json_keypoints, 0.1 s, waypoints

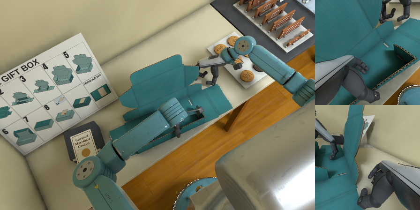R 508 -164 13, -31 44 -84, 79 61 3, 21, tips 17 21 106, 17 72 108, 6 44 74. L 393 37 32, -36 -1 -93, -93 -2 36, 68, tips 15 -6 124, 22 -89 125, 4 -88 126. Base. Camera 130 179 900, 39 -14 -91, -47 -88 -6
{"right": {"points": [545.8, -216.8, 114.3, 492.1, -176.2, 12.8, 524.8, -150.8, 14.1], "thumb": [16.8, 21.4, 106.5], "index": [16.5, 72.2, 108.0], "middle": [6.3, 43.5, 74.1]}, "left": {"points": [436.3, 38.0, 143.9, 352.4, 35.6, 47.5, 434.3, 37.5, 16.1], "thumb": [14.6, -6.0, 124.4], "index": [21.6, -89.4, 125.1], "middle": [3.9, -87.9, 125.7]}, "base": [0.0, 0.0, 0.000]}

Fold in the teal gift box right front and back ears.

{"right": {"points": [546.7, -220.3, 111.1, 489.4, -177.5, 12.4, 523.2, -152.4, 12.7], "thumb": [16.8, 20.9, 106.6], "index": [16.5, 72.9, 108.3], "middle": [6.3, 43.6, 73.5]}, "left": {"points": [435.0, 34.1, 129.1, 346.1, 34.6, 37.3, 426.7, 34.4, 1.5], "thumb": [13.7, -7.9, 124.5], "index": [26.6, -93.3, 125.2], "middle": [3.7, -88.2, 125.7]}, "base": [-0.1, 0.2, 0.000]}
